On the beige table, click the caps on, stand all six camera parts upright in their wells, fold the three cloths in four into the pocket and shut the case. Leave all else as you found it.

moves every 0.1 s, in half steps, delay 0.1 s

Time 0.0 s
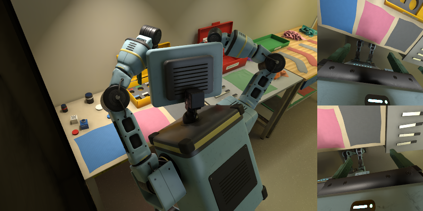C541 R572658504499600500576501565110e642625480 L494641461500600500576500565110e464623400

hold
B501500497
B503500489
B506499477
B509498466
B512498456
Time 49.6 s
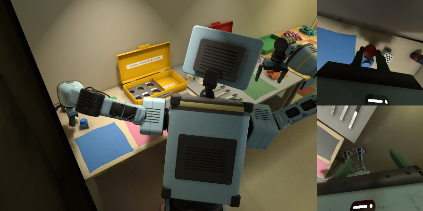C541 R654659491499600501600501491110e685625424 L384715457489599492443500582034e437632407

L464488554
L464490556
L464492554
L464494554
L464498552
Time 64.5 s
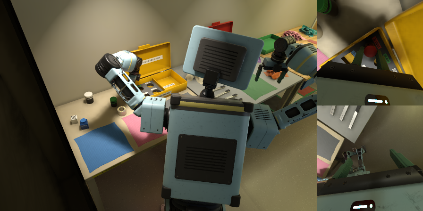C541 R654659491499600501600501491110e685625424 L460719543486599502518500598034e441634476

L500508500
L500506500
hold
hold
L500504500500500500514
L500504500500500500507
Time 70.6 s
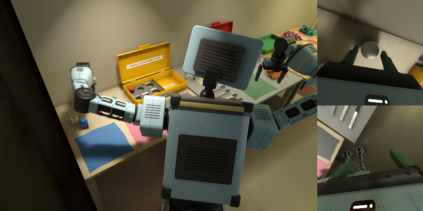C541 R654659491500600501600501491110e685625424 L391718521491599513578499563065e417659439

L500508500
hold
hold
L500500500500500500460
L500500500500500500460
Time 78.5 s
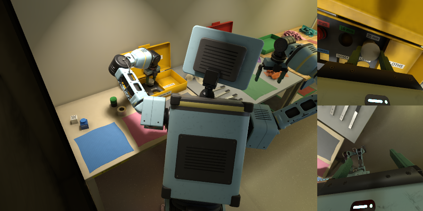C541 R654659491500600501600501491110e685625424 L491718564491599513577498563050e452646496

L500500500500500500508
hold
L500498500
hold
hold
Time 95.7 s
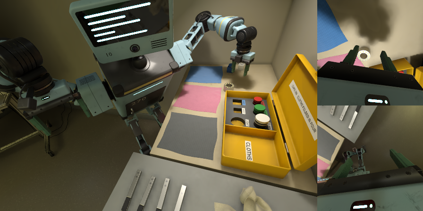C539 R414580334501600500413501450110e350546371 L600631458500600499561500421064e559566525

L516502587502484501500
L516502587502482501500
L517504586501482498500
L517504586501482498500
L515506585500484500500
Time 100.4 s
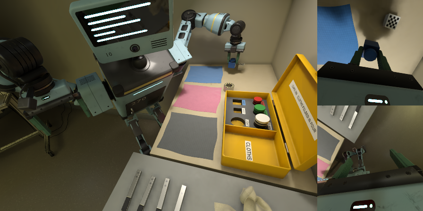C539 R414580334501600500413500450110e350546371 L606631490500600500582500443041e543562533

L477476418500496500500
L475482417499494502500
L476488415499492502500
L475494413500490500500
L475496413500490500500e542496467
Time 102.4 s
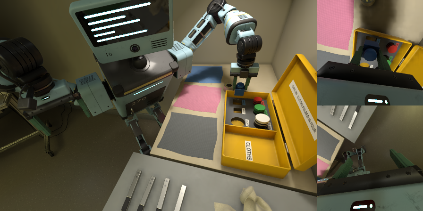C539 R414580334501600500413500450110e350546371 L582628409500600500593500464041e573549481

L500530500
L499526502
L500518500
L500510500
L500504500
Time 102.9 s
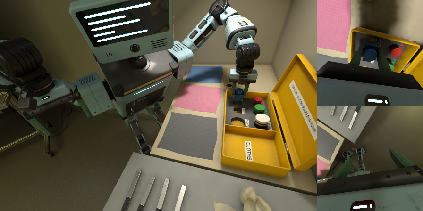C539 R414580334501600500413501450110e350546371 L582635409500600500593500464041e575550480

hold
hold
L500502500
L502504501500498500500
L503510499
L503512499
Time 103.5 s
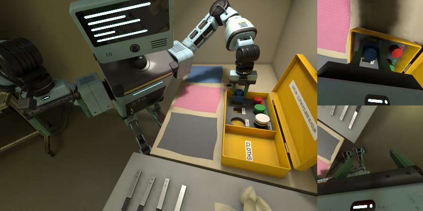C539 R414580334501600500413501450110e350546371 L582636409500600500593500464041e575551479

L501514498500498500500
L500514500
L500512500
L500510500
L500512500
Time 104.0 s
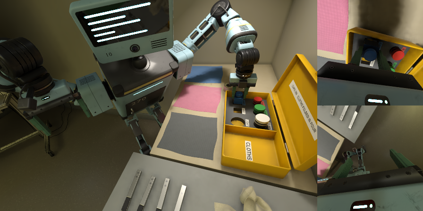C539 R414580334501600500413501450110e350546371 L582640409500600500594500465041e576551478

L500514500
L500520500
L500528500
L500520500
L500510500
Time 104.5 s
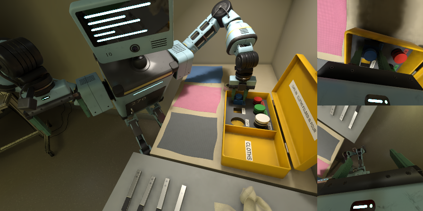C539 R414580334501600500413501450110e350546371 L582644409500600500594500465041e577553476

L500508500
L500506500
hold
hold
L500502500500500500514
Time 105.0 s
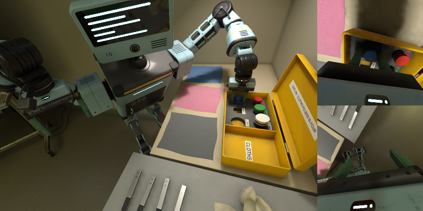C539 R414580334501600500413501450110e350546371 L582645409500600500594500465041e578553476

L500502500500500500507
hold
hold
L500498500
hold
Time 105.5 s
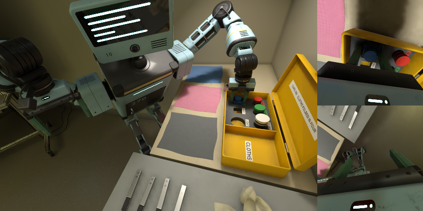C539 R414580334501600500413501450110e350546371 L582646409500600500594500465048e578553476

hold
hold
L500496500500500500505
L500490500
L500480500
L500470500500500500497
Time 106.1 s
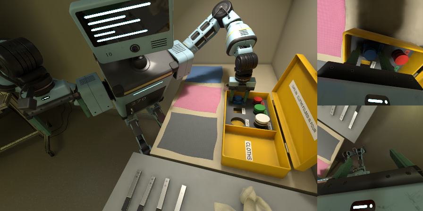C539 R414580334501600500413501450110e350546371 L582643409500600500594500465053e577552477

L500468500
L500474500
L500484500
L500494500
hold
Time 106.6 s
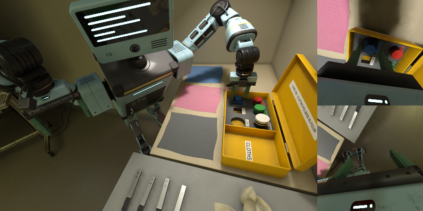C539 R414580334501600500413501450110e350546371 L582637409500600500594500465050e576551479

hold
L502494501
L503488504500500500504
L504484511
L507480519
L512478530
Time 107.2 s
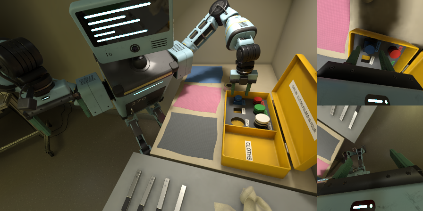C539 R414580334501600500413501450110e350546371 L583634411500600500594500465054e575551483

L520478543
L524484556
L531490566500500500504
L533496574e484518566
L534500576
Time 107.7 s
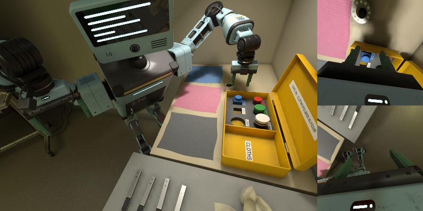C539 R414580334501600500413501450110e350546371 L590630427500600499594500465058e572556500

L534502576
L535502579
L535500579502502501500
L536500577502504501503
L536502577501504498500
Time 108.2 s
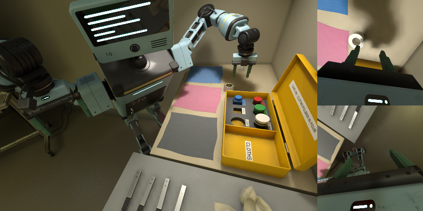C539 R414580334501600500413501450110e350546371 L600630448499600499593500464058e564558514

L538504578501506498500
L539504576502508501495
L539506576502510501500
L539506576501510498500
L537504575501510498500
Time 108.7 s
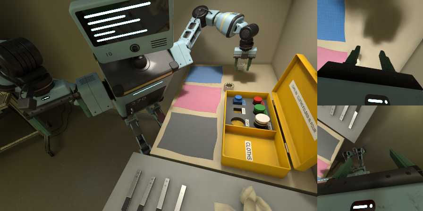C539 R414580334501600500413501450110e350546371 L611632469500600500590500456056e557560523

L537504575500510500500
L539506576500510500500
L539506576503510499500
L538506574503510499500
L535506570500510500500
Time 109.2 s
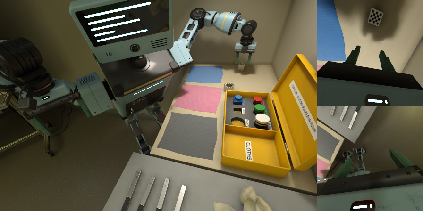C539 R414580334501600500413501450110e350546371 L621633490500600500585500448056e555563527

L532508567500510500500
L529510556501508498500
L522512542501506498500
L515512529
L509510518500502500500
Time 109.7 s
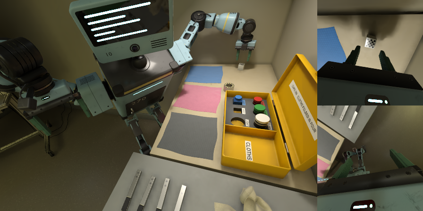C539 R414580334501600500413501450110e350546371 L628636503500600500581500442056e556567529

L505508509
L502506501
hold
hold
hold
L500504500500500500497
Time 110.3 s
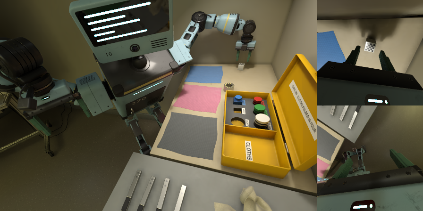C539 R414580334501600500413501450110e350546371 L629637504500600500581500442056e556568529

L500508500500500500495
L498514499
L498518499
L500524500
L500528500
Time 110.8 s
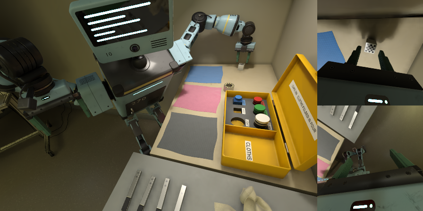C539 R414580334501600500413501450110e350546371 L628641504500600500581500442051e557569529

L499526502
L499520502500500500503
L500514500
L500510500500500500495
hold
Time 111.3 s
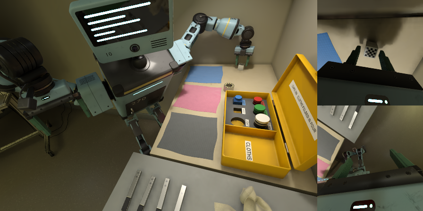C539 R414580334501600500413501450110e350546371 L628647504500600500581500442054e558571529

hold
L500500500500500500460
L500500500500500500460
L500500500500500500465
hold
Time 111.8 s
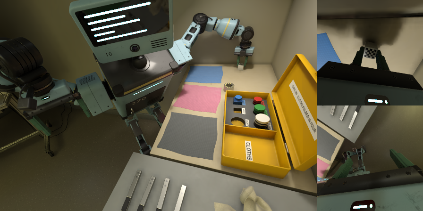C539 R414580334501600500413501450110e350546371 L628647505500600500581500442034e558571529

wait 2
L500494500
L499486497
L499476497
L496468494
L492460485500502500500
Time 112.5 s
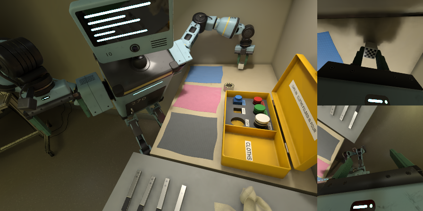C539 R414580334501600500413501450110e350546371 L628642504500600500581500442034e557569529

L486456473500504500500
L480458459500508500500
L474462448500510500500e492488498
L468466436500514500500e495490497
L465470430500518500500e498490495
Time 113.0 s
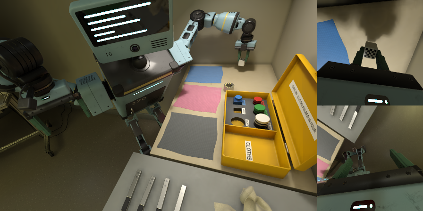C539 R414580334501600500413500450110e350546371 L622631492500600500576500435034e554565528

L463476429499520502500
L464482427499524502500
L465490425500528500500
L466494424500530500500
L466496424499532502500
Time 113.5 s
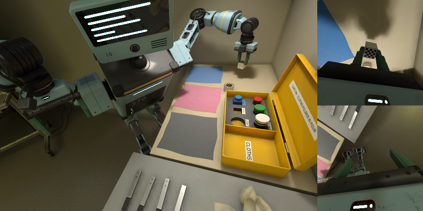C539 R414580334501600500413500450110e350546371 L612627471500600500558500419034e557563525

L466496424499532502500
L466496424500532500500
L467496425498532499500
L466496424497534501500
L466496424499534502500
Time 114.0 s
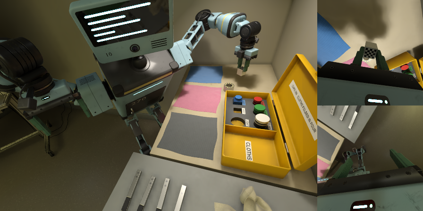C539 R414580334501600500413500450110e350546371 L602626450500600500530500405034e566566519

L466496424500532500500
L466496424500532500500
L467496426500532500500
L467496426500530500500
L467496426500530500500e523476438
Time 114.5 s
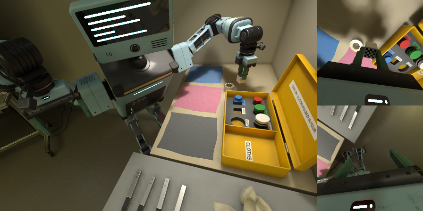C539 R414580334501600500413500450110e350546371 L593625430500600501500501400034e579572505

L467496426497530501500e509452435
L467494426497528501500e502450435
L468494427497524501500
L468498432498520499500
L471498435498516499500
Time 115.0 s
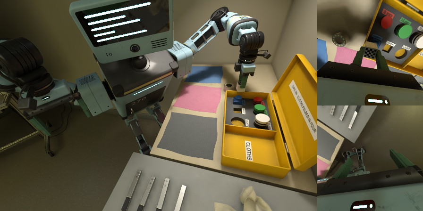C539 R414580334501600500413500450110e350546371 L584624411500600501476501403034e580559487

L472498438497512501500
L475500441499510502500
L478504449500510500500
L480508457498508499500
L488516470498506499500
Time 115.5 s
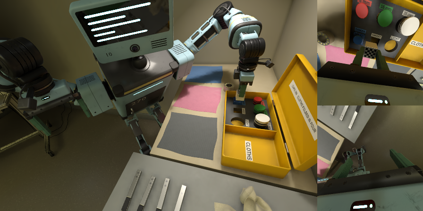C539 R414580334501600500413500450110e350546371 L577625396500600500466500406034e578553471

L493522483
L497528492
L499532497
L500530500
L502526501
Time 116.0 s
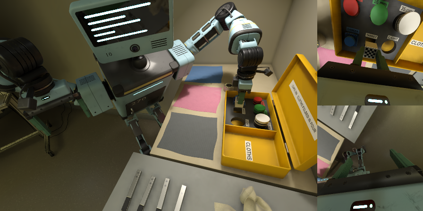C539 R414580334501600500413501450110e350546371 L576633393500600500465500406034e579554467

L502518501
L500512500
hold
hold
hold
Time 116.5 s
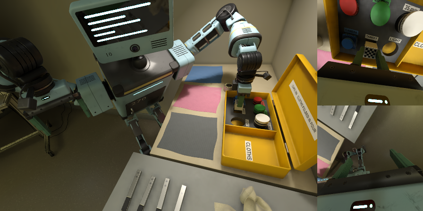C539 R414580334501600500413501450110e350546371 L576636393500600500465500406034e580555466

L500502500
L500504500500502500500
L499510502
L499512502500502500500
L500514500
L500512500
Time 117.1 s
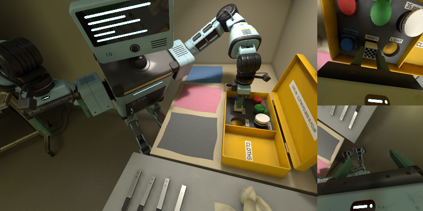C539 R414580334501600500413501450110e350546371 L576638393500600500464500407034e580556465

L500512500
L500512500
L499512502
L499514502
L500514500
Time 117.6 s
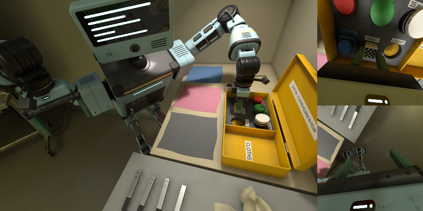C539 R414580334501600500413501450110e350546371 L576642394500600500464500407034e581557465

L500514500
L500514500
L500514500
L500510500
L500506500
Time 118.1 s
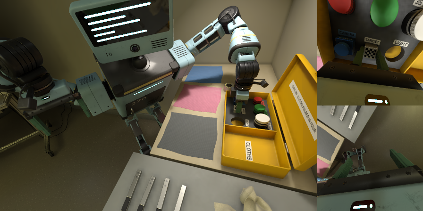C539 R414580334501600500413501450110e350546371 L576646394500600500464500407034e581558463

hold
hold
L500502500500500500514
L500502500500500500507
hold
hold
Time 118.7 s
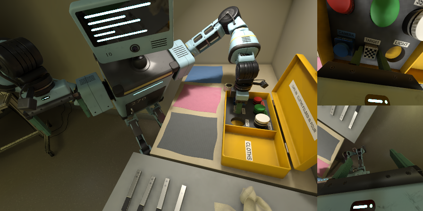C539 R414580334501600500413501450110e350546371 L576646394500600500464500407041e582558463

L500498500
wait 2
L500500500500500500504
L500496500
L500490500500500500497
L500480500
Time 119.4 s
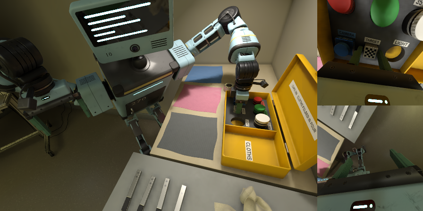C539 R414580334501600500413501450110e350546371 L576645394500600500464500407044e581558464

L500470500
L500468500
L500474500
L500484500
hold
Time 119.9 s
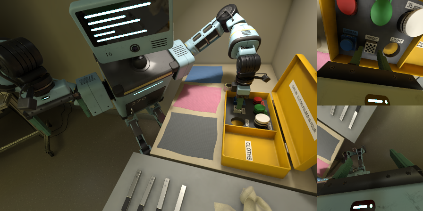C539 R414580334501600500413501450110e350546371 L576638394500600500464500407042e580556466

hold
hold
L500494500
L501488503500500500506
L503482508500498500500
L504480515500494500507
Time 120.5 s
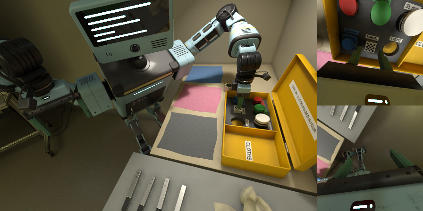C539 R414580334501600500413501450110e350546371 L576635394500600500464500407048e580555467

L503478526500490500500
L505478536500486500507
L508482544500480500500
L509490551500474500507
L509496555502470501500
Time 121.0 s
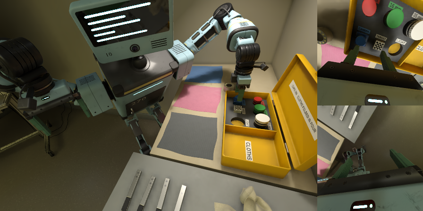C539 R414580334501600500413501450110e350546371 L578630405500600499480499402069e579556480

L510498558502470501507
L511500561500470500500
L510500562501468498500
L510502562503470499500
L510502562502472501500
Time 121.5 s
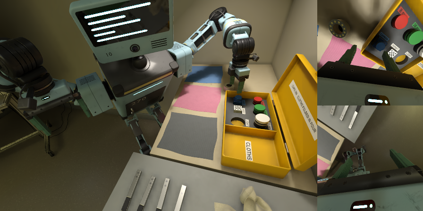C539 R414580334501600500413501450110e350546371 L581630421500600500509500400076e578564498

L509504564500472500500e480522566
L511508570500474500505e467508564
L511512570502480501500
L510516567502484501500
L508518557501486498500
